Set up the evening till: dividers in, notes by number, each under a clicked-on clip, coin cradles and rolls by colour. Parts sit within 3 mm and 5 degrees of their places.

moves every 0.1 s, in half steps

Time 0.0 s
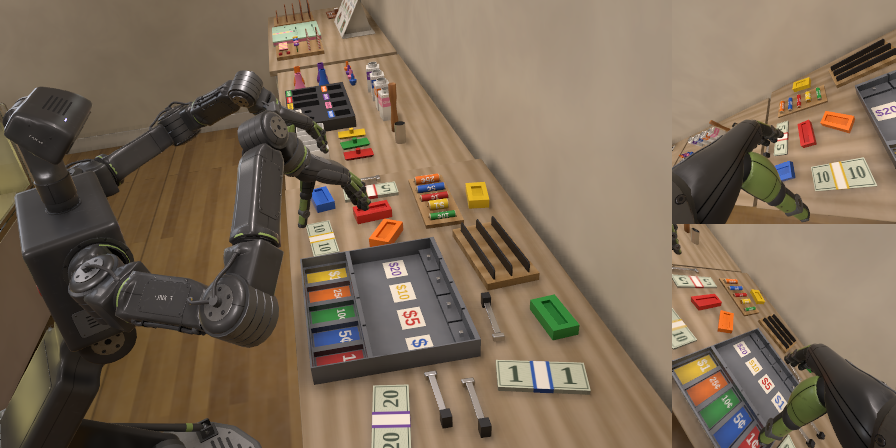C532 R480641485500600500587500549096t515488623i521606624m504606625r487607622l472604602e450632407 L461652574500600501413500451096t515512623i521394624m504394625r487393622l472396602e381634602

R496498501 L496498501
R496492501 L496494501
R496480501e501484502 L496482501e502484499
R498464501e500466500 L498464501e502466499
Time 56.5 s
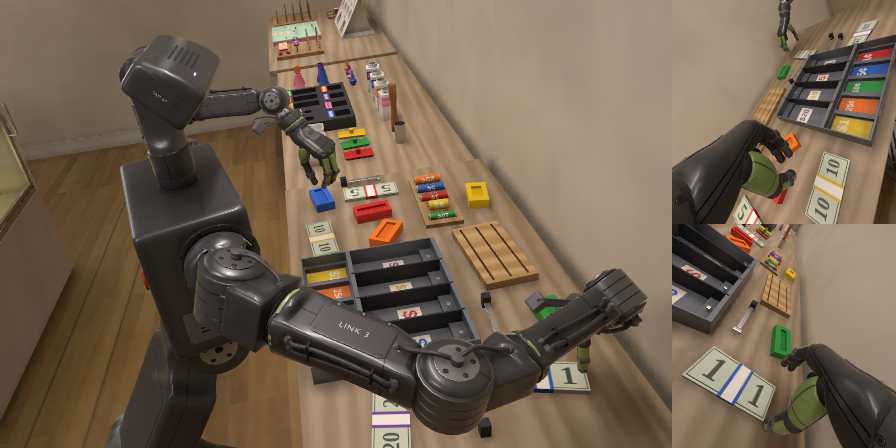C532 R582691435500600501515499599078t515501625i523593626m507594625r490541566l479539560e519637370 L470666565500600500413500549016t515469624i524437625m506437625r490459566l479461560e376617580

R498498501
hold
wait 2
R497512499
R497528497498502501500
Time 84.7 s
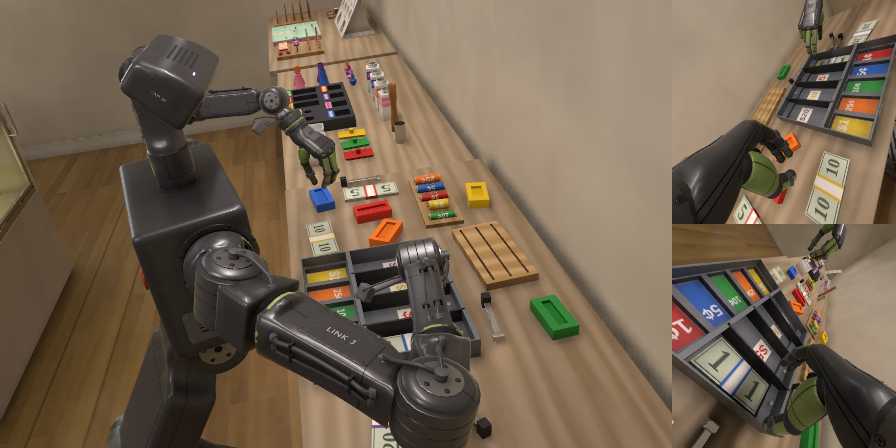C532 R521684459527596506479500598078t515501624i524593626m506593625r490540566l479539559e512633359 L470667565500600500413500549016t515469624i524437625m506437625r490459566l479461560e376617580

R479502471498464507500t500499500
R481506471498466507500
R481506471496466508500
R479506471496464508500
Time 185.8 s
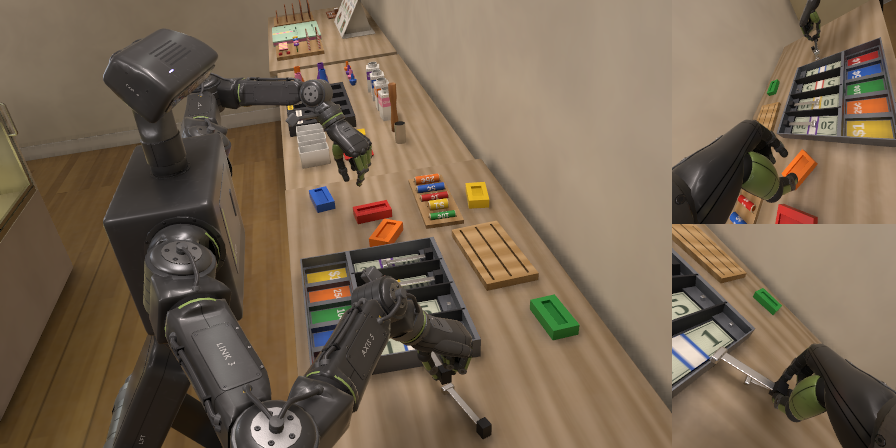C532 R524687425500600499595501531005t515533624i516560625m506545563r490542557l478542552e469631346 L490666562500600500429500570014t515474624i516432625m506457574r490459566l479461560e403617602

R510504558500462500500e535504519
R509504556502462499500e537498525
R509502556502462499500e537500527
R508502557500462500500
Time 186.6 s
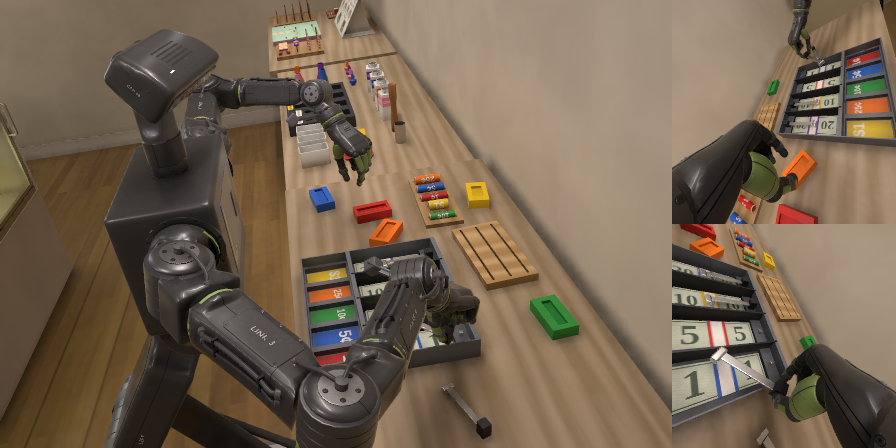C532 R529689450500600500563501577005t515533624i516560625m506545563r490542556l478542551e485633359 L490666562500600500429500570014t515474624i516432625m506457574r490459566l479461560e403617602

R508500557500462500500
R508502557502462499500
R509502556502464499500
R509502556500462500500
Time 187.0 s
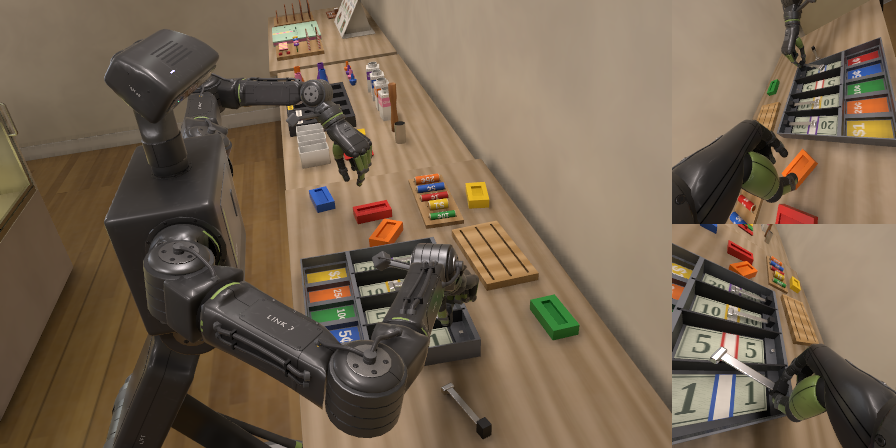C532 R531690463499600500539501592005t515533624i516560625m506545563r490542556l478542551e493634369 L490666562500600500429500570014t515474624i516432625m506457574r490459566l479461560e403617602

R509500556500462500500
R509502556499462498500
R508502557501462497500
R508502557502464499500
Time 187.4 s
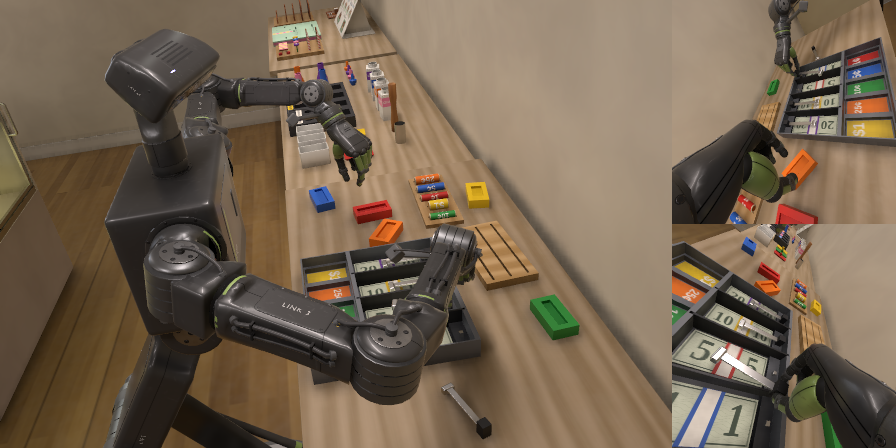C532 R533691476500600500512500599005t515533624i516560625m506545563r490542556l478542551e500636382 L490666563500600500429500570014t515474624i516432625m506457574r490459566l479461560e403617602

R508502552500466500500
R508502546500468500500e520506563
R506502534500476500500e513504548
R504500522499484498500e508504535
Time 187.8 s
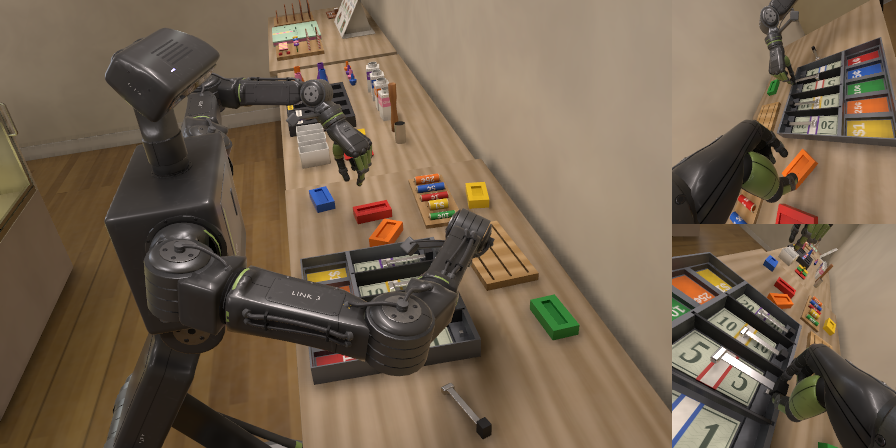C532 R535692485500600500492500600005t515533624i516560625m506545563r490542556l478542551e505638394 L490666563500600500429500570014t515474624i516432625m506457574r490459566l479461560e403617602

R499500509499492498500e504502518
R498496501502498499500e503500508
hold
hold
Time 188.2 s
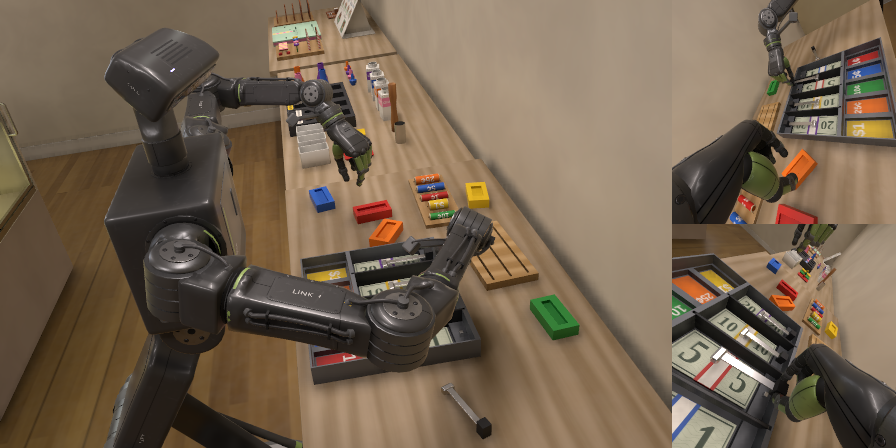C532 R535692487500600500489500599005t515533624i516560625m506545563r490542556l478542551e505638396 L490666562500600500429500570014t515474624i516432625m506457574r490459566l479461560e403617602

R499498498500500500500
hold
R497498499
hold
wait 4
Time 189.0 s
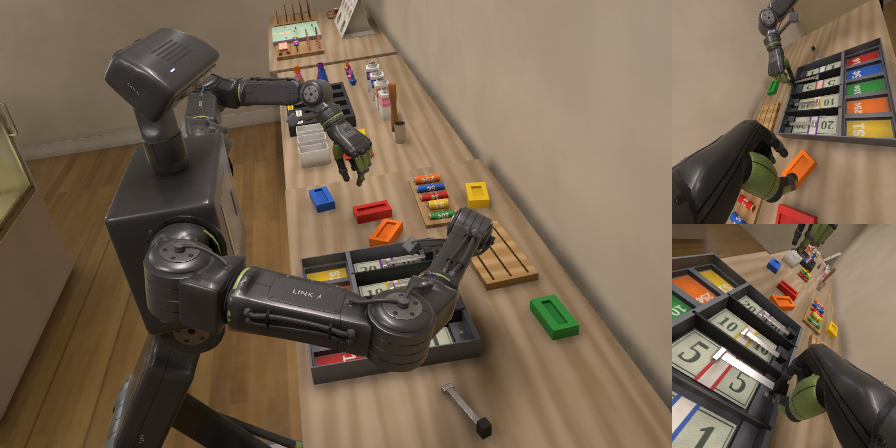C532 R535692487500600500489500599005t515533624i516560625m506545563r490542556l478542551e505638397 L490666562500600500429500570014t515474624i516432625m506457574r490459566l479461560e403617602

R499496496
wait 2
R497498497
hold
R499500496t503521492i503479491r500501500
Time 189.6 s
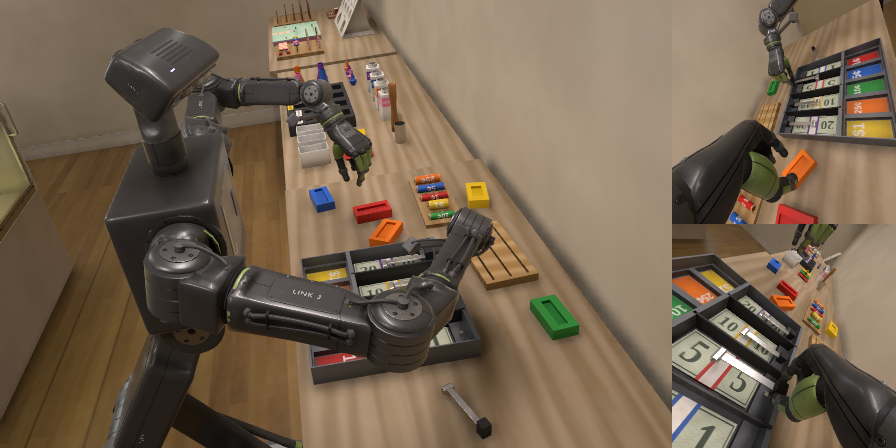C532 R535692486500600500489500599005t515533624i516560625m506545563r490542556l478542551e505638396 L490666562500600500429500570014t515474624i516432625m506457574r490459566l479461560e403617602

R499510496501500502500t505532486i506469485m500500501
R499522496502500506500t505534484i507468483
R499530496502500506500i507467483
R499532498502500506500m500500499
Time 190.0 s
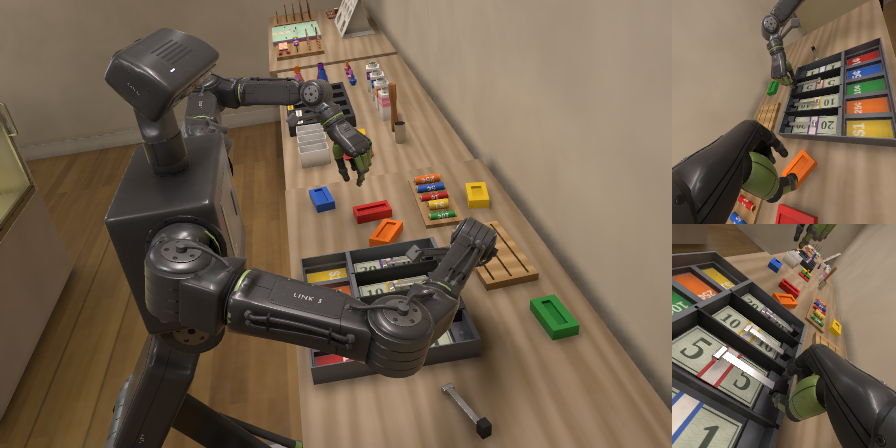C532 R535697486497600501489499599004t516533624i516560625m507545563r490543556l478542551e504641397 L490666562500600500429500570014t515474624i516432625m506457574r490459566l479461560e403617602

R499522498
R499514498
R499510498
R499512496
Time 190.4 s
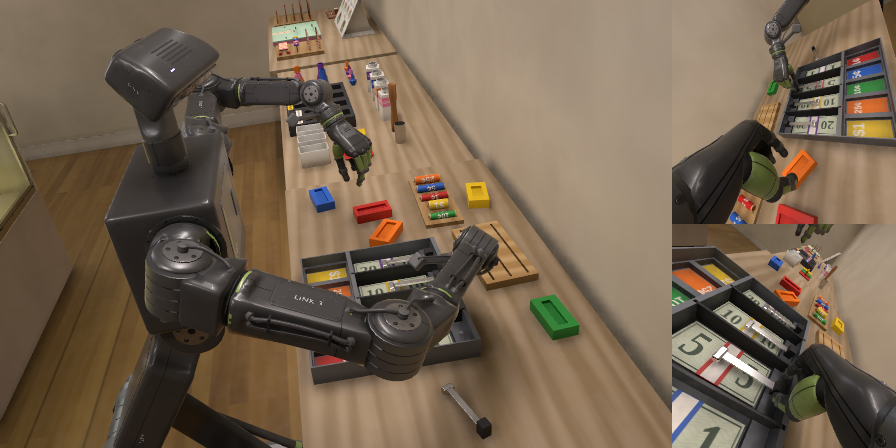C532 R535701486496600501489498599004t516534624i516560625m507545562r490543556l478542551e504644398 L490666563500600500429500570014t515474624i516432625m506457574r490459566l479461560e403617602

R499508496
hold
hold
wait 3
R497500499500498500500
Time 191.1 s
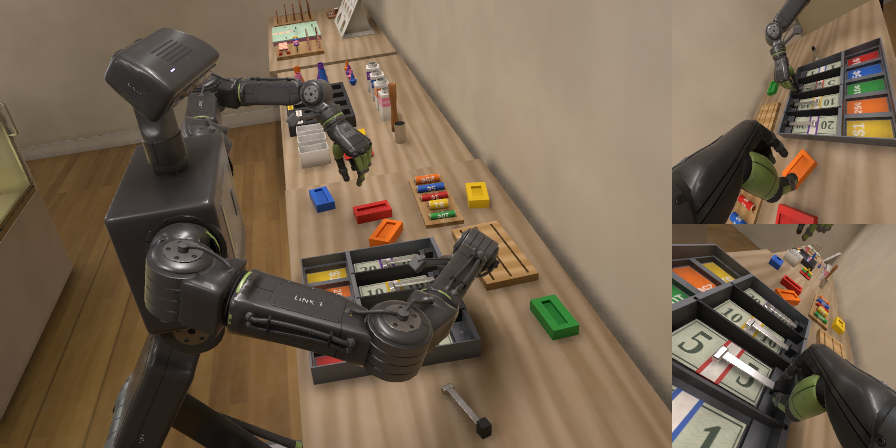C532 R535702486496600501489498599004t516534624i516560625m507545562r490543556l478542551e504645398 L490666563500600500429500570014t515474624i516432625m506457574r490459566l479461560e403617602

R497506497
R497514497500498500500
R497522497
R497532497
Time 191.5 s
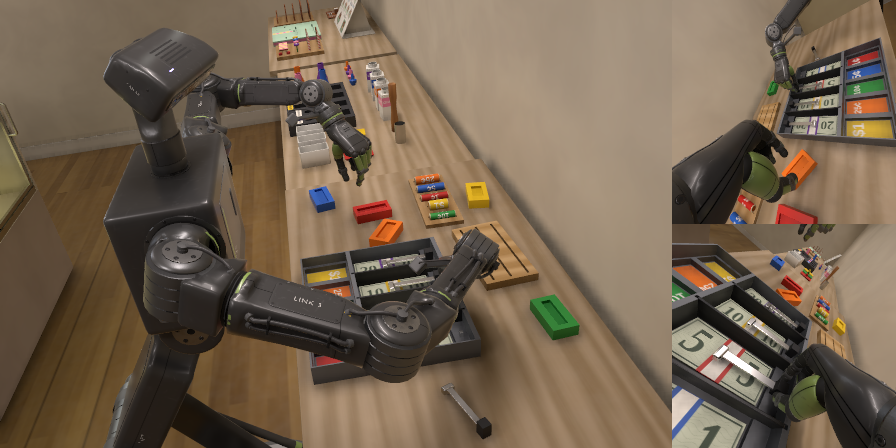C532 R535702486496600502487498599004t516534624i516560625m507545562r490543556l478542551e503646398 L490666562500600500429500570014t515474624i516432625m506457574r490459566l479461560e403617602

R497538497
R497544497 L502500499
R496548495
R496548495
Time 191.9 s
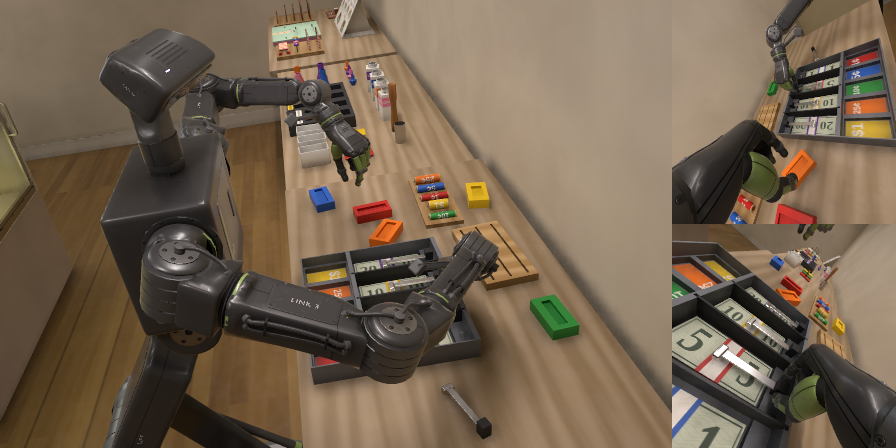C532 R535703487497600503488497599004t516533624i516559625m507545562r490543556l478542551e503646399 L489666562500600500429500570014t515474624i516432625m506457574r490459566l479461560e404617602

R498548494
R498546494
R496532495e498506501
R495512493e501496497
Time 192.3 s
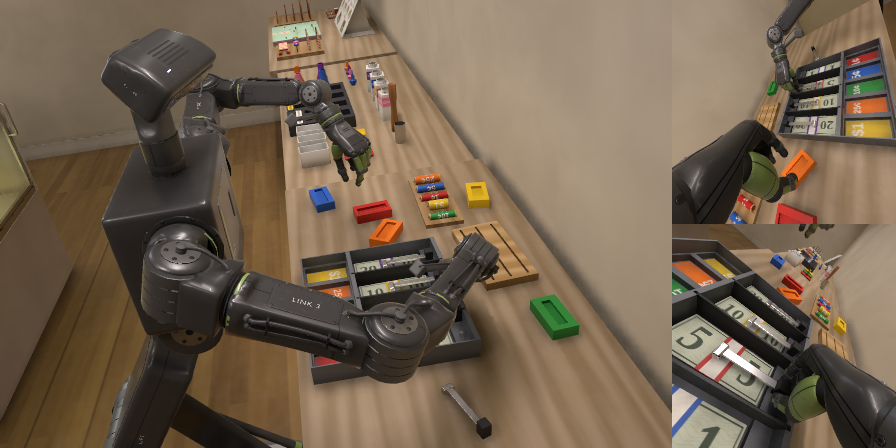C532 R535704487496600502487497599004t517532624i516558624m507545562r490543556l478542551e503646399 L490666562500600500429500570014t515474624i516432625m506457574r490459566l479461560e403617602

R496502495
R496494495
R496492495
hold
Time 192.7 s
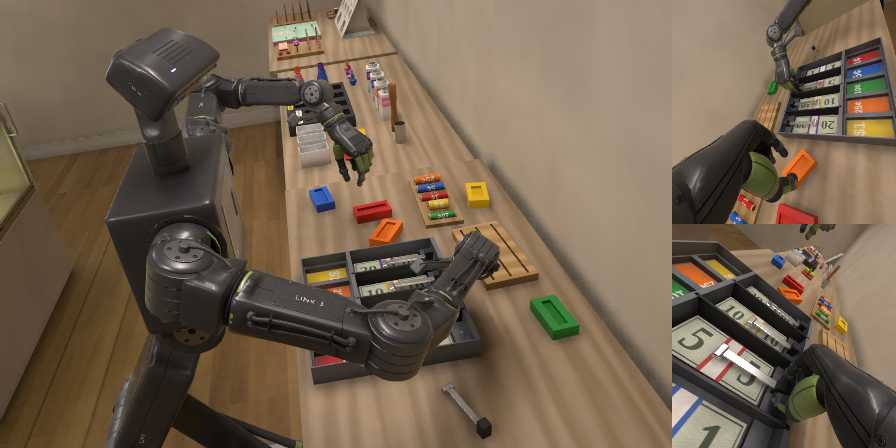C532 R535704487496600501487498599004t516533624i516559625m507545562r490543556l478542551e504645399 L491667563500600500429500570014t515474624i516432625m506457574r490459566l479461560e403617602

hold
hold
R497490497t503530487i506469485r500500499l500500499
R497486497t502523492i505476490
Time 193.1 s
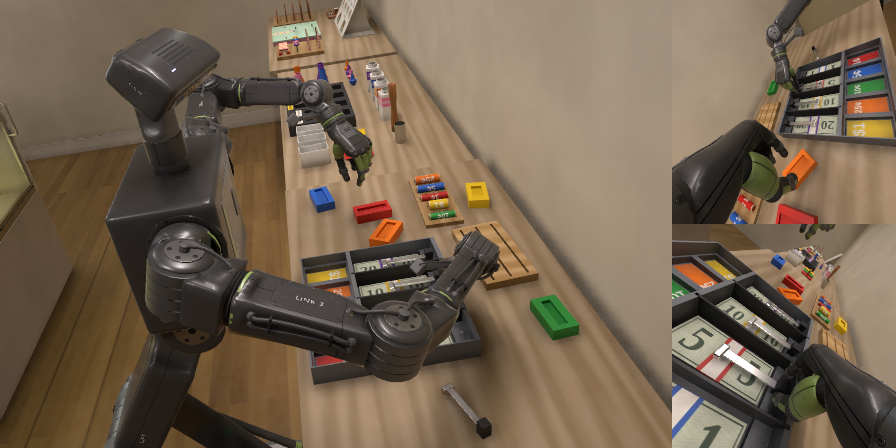C532 R535704486496600501487498599004t516534624i516560625m507545562r490543556l478542551e504645398 L490666563500600500429500570014t515474624i516432625m506457574r490459566l479461560e403617602

R497484497t501516495i503482493
R497484497t501512496i503485495
R497482497t501510497i502488496
R497482499t501508498i502489497
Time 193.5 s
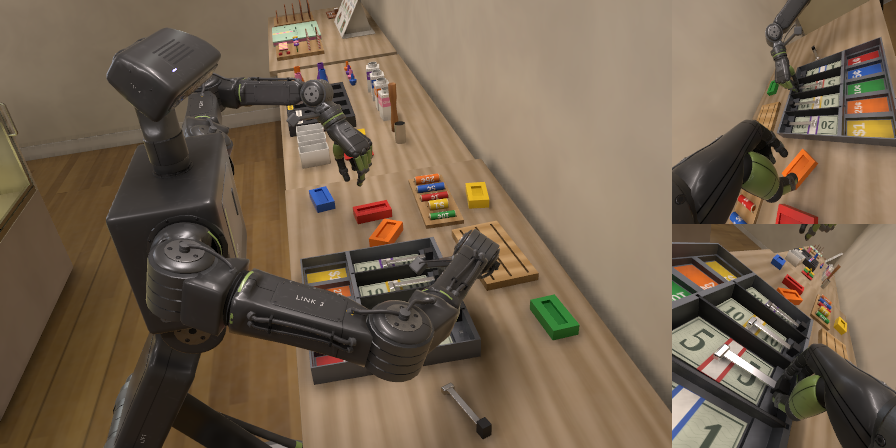C532 R535703486495600501487499599005t516534624i515562626m507545562r490543556l478542550e504645398 L490666563500600500429500570014t515474624i516432625m506457574r490459566l479461560e403617602

R497484499t500505499i501490497
Rt500504499i501491497m500500501r500500501l501500501
Rt501504499i501492498m500500502
Rt501503499r500500502l501500502
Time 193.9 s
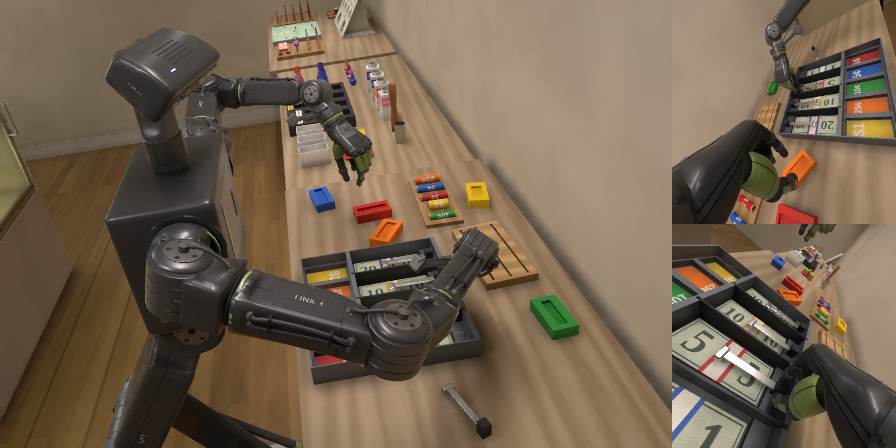C532 R535702486496600501487499599006t515533624i515562626m507545563r490543556l478542551e504644398 L490666563500600500429500570014t515474624i516432625m506457574r490459566l479461560e403617602

Ri501493498m500499502r500499502l500499502
Rm500499502
Rm500499502r500499501
Rt500503499m500500502r500500501l501500501
Rt500502499i501495498
Rt500501500i500498500m500500499l500500501
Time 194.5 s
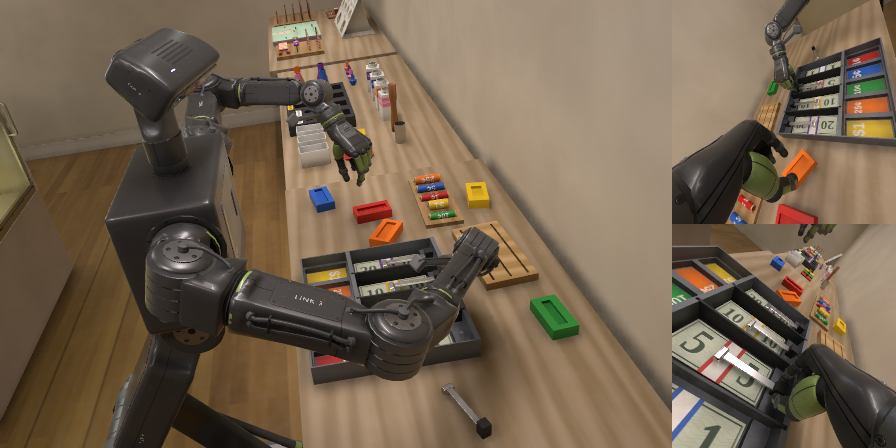C532 R535702486496600501487498599006t516532624i515562626m507544566r490542559l479541554e504644398 L490666563500600500429500570014t515474624i516432625m506457574r490459566l479461560e403617602

Rt500499500i500501500r500500499l499500499
Rt500497500i499503500
Rt500495500i499505500l500500499
Ri500506500m500500504r500499503l501500502
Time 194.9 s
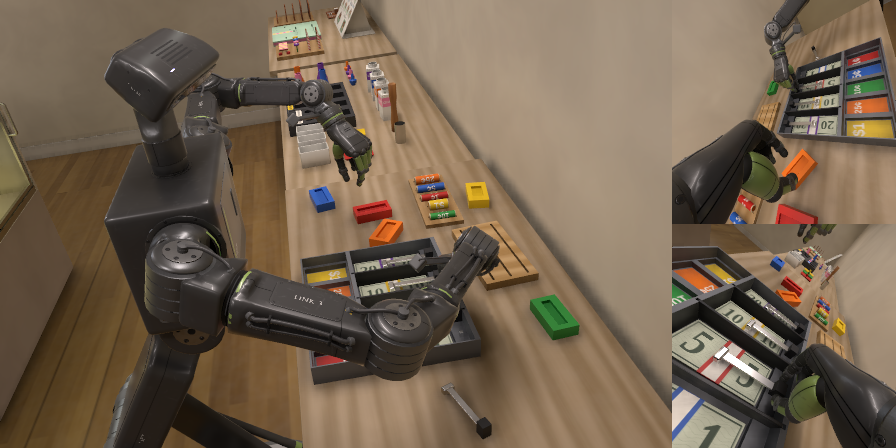C532 R535701486496600501487498599012t516528624i515566626m507544565r490542558l478541553e504644398 L490666563500600500429500570014t515474624i516432625m506457574r490459566l479461560e403617602

Ri500503500m500500505r500498503l501500502
Rm500500504r500497504l501498503
Rm500500502r500498503l501498503
Rm499500502r500500502l500499503
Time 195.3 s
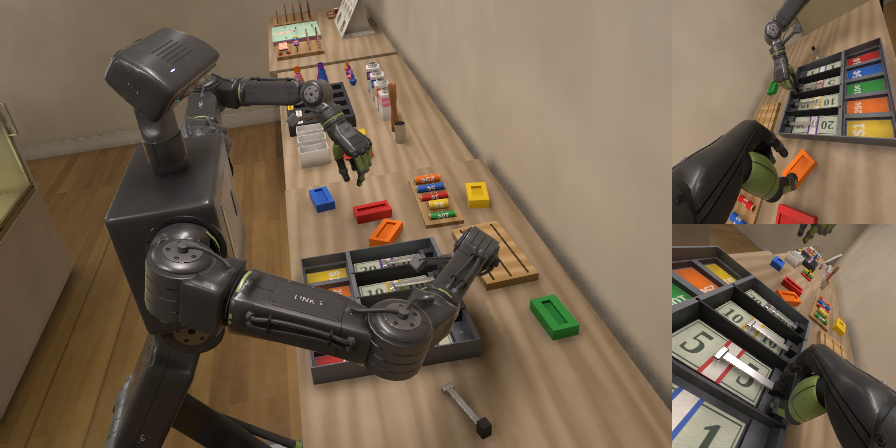C532 R535701486496600501487498599014t515527624i515568626m507543570r491539563l479539557e504644398 L490666563500600500429500570014t515474624i516432625m506457574r490459566l479461560e403617602

Rr500500502l500500502
Rm500500502l500500502
Rm500500502r500500502
R499496498m500500502
R499482498m500500502r500501501l500500501
R499464498t500499500
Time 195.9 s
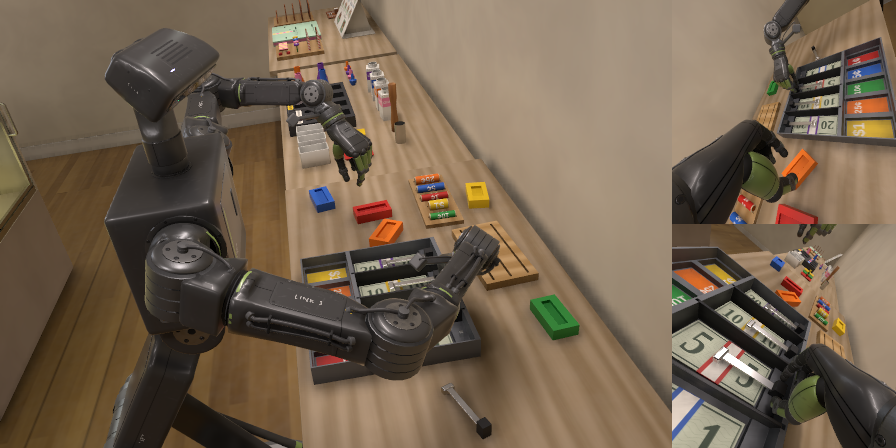C532 R535700486496600501487498599014t515527624i515568626m506543573r491539565l479539559e504644398 L490666563500600500429500570014t515474624i516432625m506457574r490459566l479461560e403617602

R497442497
R497428492502502499500m500501501
R500434470502514499500e499460462
R499452445500526500500
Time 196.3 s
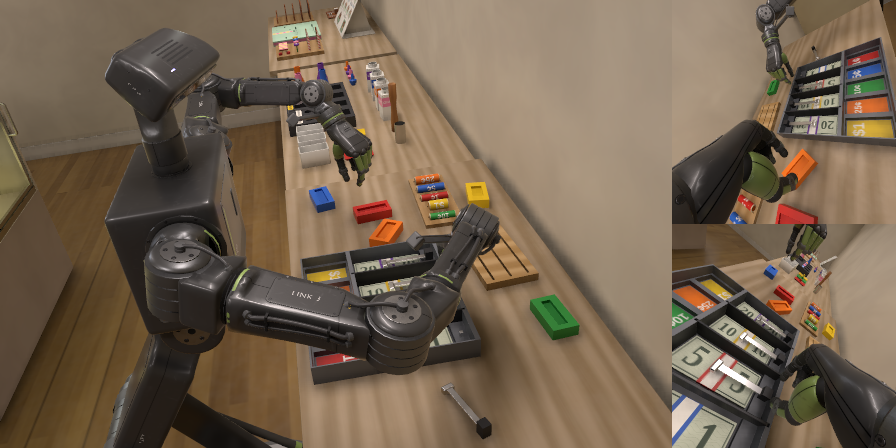C532 R535687484496600502491498600015t515526624i515568626m506544574r491540566l479539560e504637393 L490667563500600500429500570014t515474624i516432625m506457574r490459566l479461560e403617602

R500476428500532500500
R500496422499534498500
R499506420499536498500
R500508422500536500500
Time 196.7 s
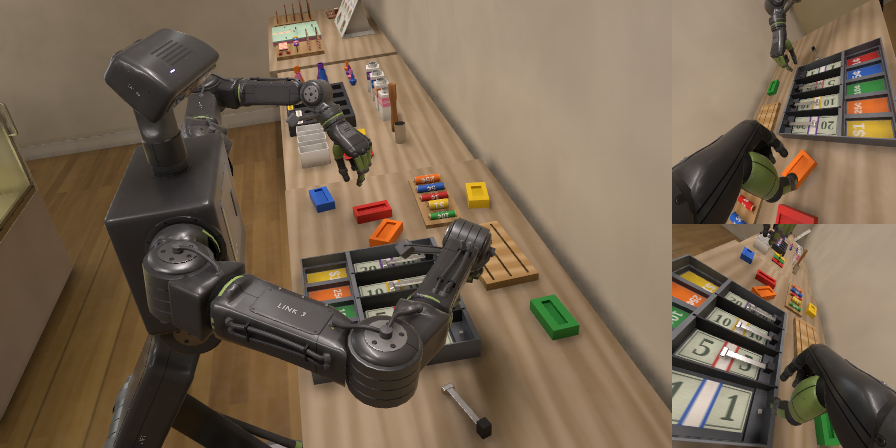C532 R535685468498600502517498599015t515526624i515568626m506544574r491540566l479539560e498634376 L490666562500600500429500570014t515474624i516432625m506457574r490459566l479461560e403617602

R500506422500536500500
R500506422497536499500e459486440
R501506419497536499500e456484442
R501504421500536500500
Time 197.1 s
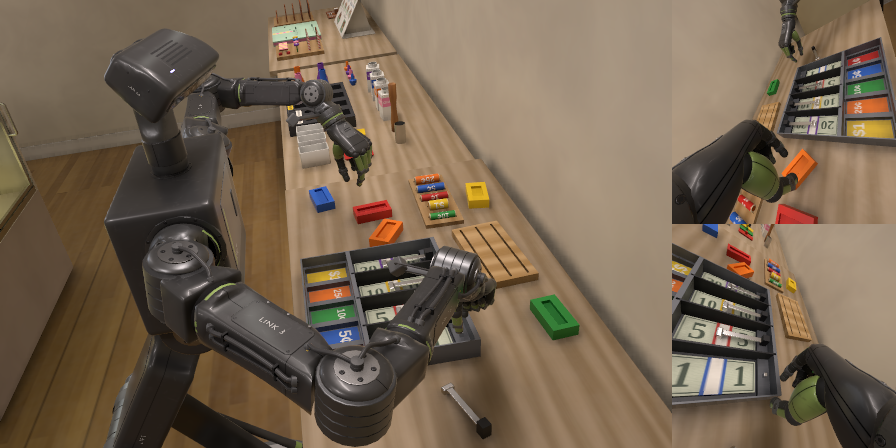C532 R536687451499600502543499590015t515526624i515568626m506544574r491540566l479539560e489631363 L490666563500600500429500570014t515474624i516432625m506457574r490459566l479461560e403617602

R499506420500536500500
R499506420497536499500
R500506422497536499500
R502506423498536501500
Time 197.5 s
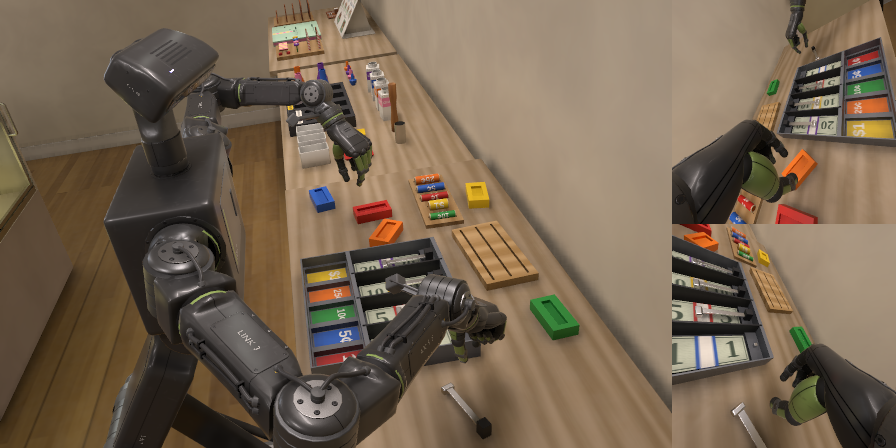C532 R537688434500600501566499575016t515526624i515568626m506544574r491540566l479539560e478630352 L490666562500600500429500570014t515474624i516432625m506457574r490459566l479461560e403617602

R501506421498536501500
R500506422497536499500
R500504428499534498500
R500504434500530500500
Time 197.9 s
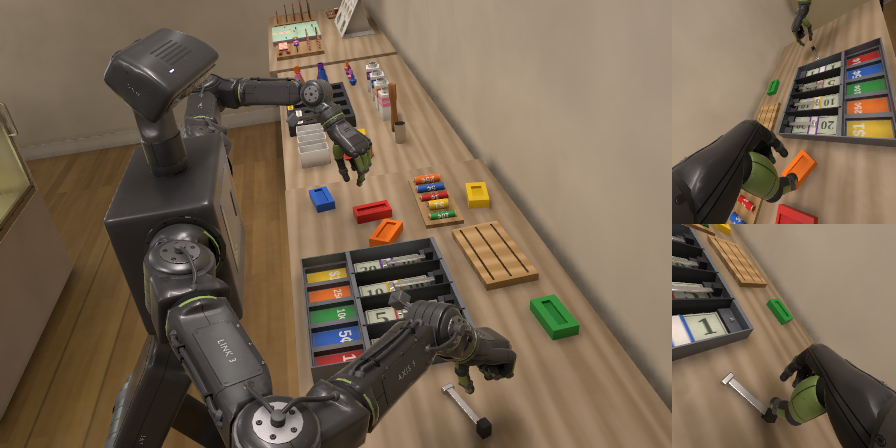C532 R537690417500600501584500555016t515526624i515568626m506544574r491540566l479539560e468630346 L490666562500600500429500570014t515474624i516432625m506457574r490459566l479461560e403617602

R499504449498522501500
R499502467498516501500
R498500484
hold
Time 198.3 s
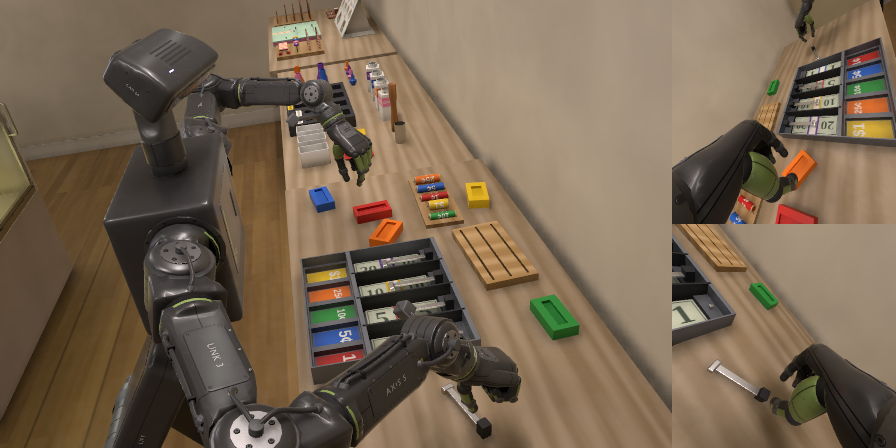C532 R537691409499600500590500544016t515526624i515568626m506544574r491540566l479539560e464629343 L490666562500600500429500570014t515474624i516432625m506457574r490459566l479461560e403617602

R500498500499500498500
hold
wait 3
R498498501
hold
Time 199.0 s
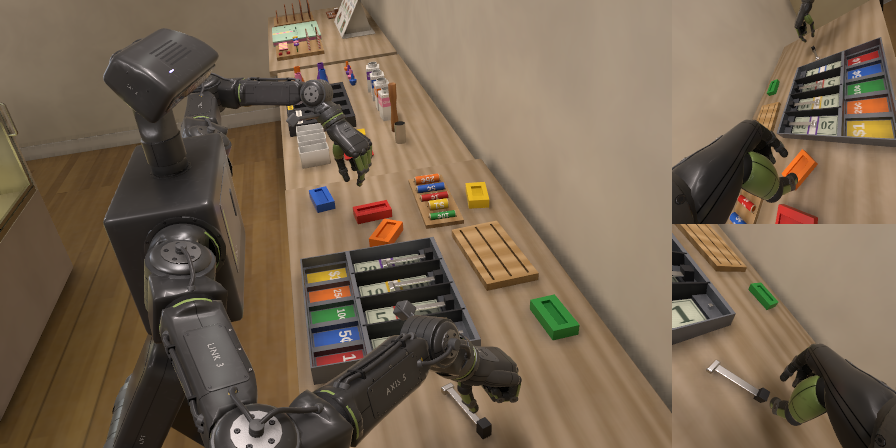C532 R538691410500600500590500544016t515526624i515568626m506544574r491540566l479539560e464629343 L490666562500600500429500570014t515474624i516432625m506457574r490459566l479461560e403617602

R498498501
hold
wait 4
R497516499
R496536499
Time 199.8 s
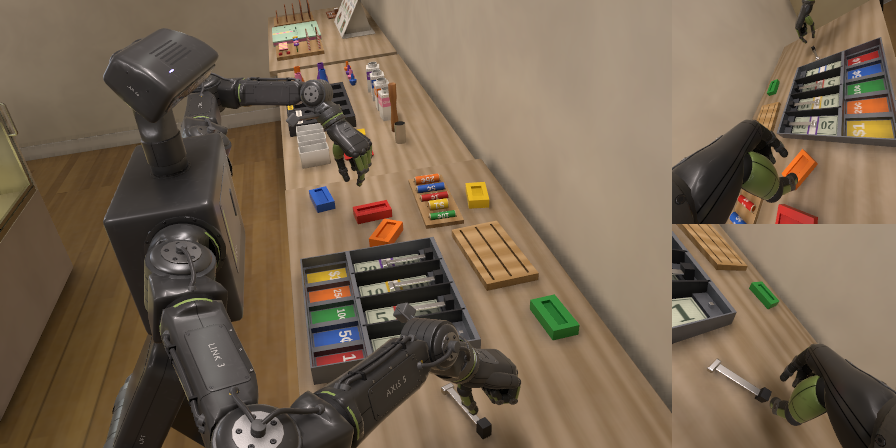C532 R537693410500600500590500544016t515526624i515568626m506544574r491540566l479539560e464630344 L490666562500600500429500570014t515474624i516432625m506457574r490459566l479461560e403617602

R496552499e508510506
R497558499e511510507
R499548498
R497536499
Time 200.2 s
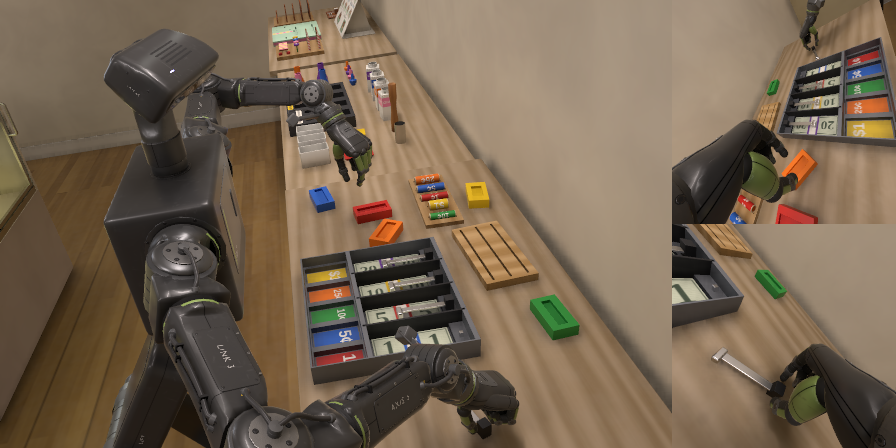C532 R537705410500600500590500544016t515526624i515568626m506544574r491540566l479539560e466632345 L490666562500600500429500570014t515474624i516432625m506457574r490459566l479461560e403617602

R498516501
hold
hold
Rt500505500i501493500
hold
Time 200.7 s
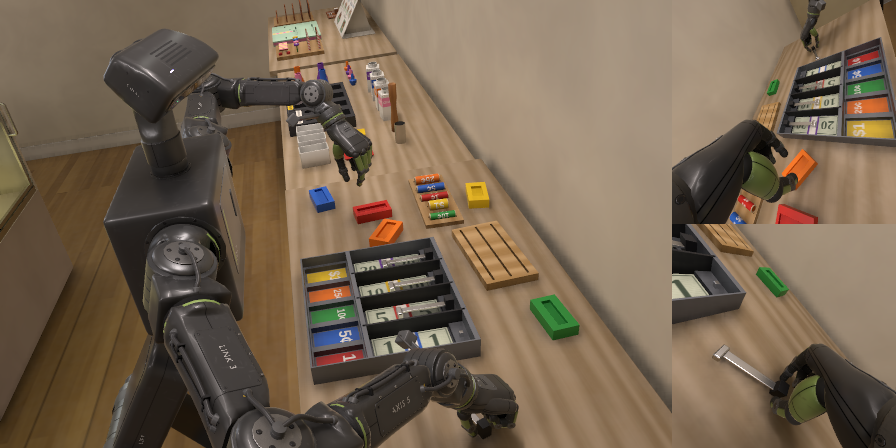C532 R537706410500600500590500544012t515528624i515565626m506544574r491540566l479539560e466633345 L490666562500600500429500570014t515474624i516432625m506457574r490459566l479461560e403617602

Rt500505500i501493500
Rt499505500i500493500
hold
Rt500504499i500494498
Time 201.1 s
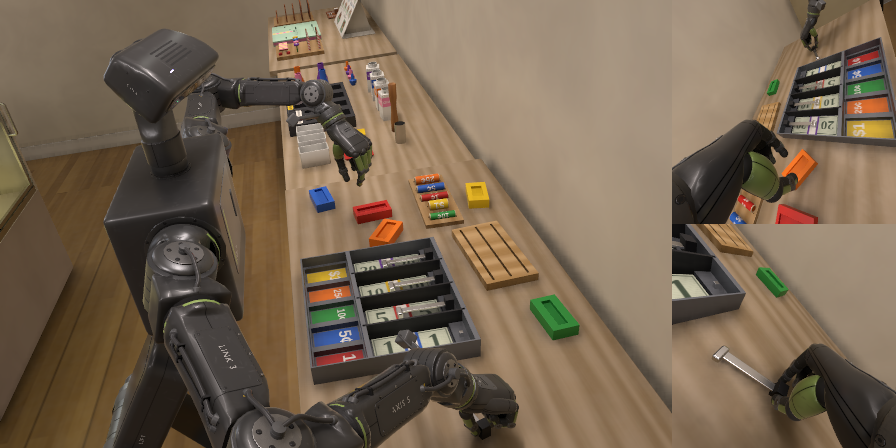C532 R537706410500600500590500544007t515530625i515560627m506544574r491540566l479539560e466633345 L490666562500600500429500570014t515474624i516432625m506457574r490459566l479461560e403617602

Rt501511496i502488495m500500497r499501498l500501498
Rt502518493i503482492r500500497l501500497
Rt502519493i503482492m500500497l501501497
Rt502520494i503482493m500500497r500500497l501501497
Rm500500497r500500497
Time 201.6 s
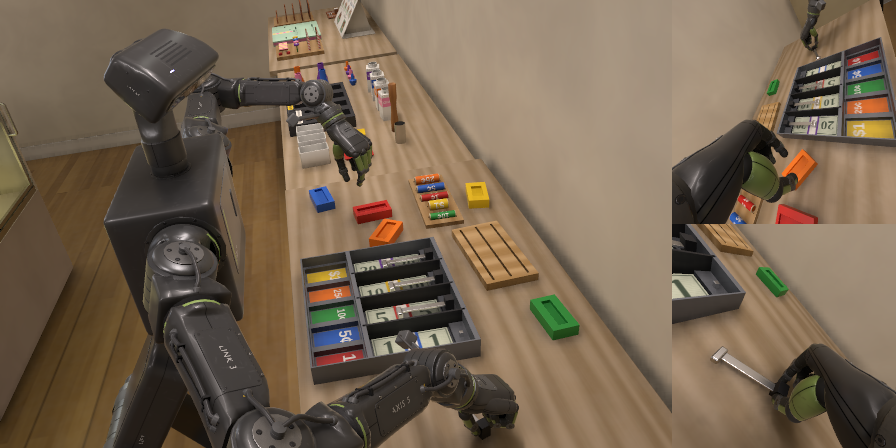C532 R537706410500600500590500544005t515531624i516559625m507544571r491540562l479540556e466633345 L490666562500600500429500570014t515474624i516432625m506457574r490459566l479461560e403617602

Rm500500497l500500498
Rm500500497r500500497l500500498
R497496499
R497482499t502518494i503481493m500500497r500501497l500501498
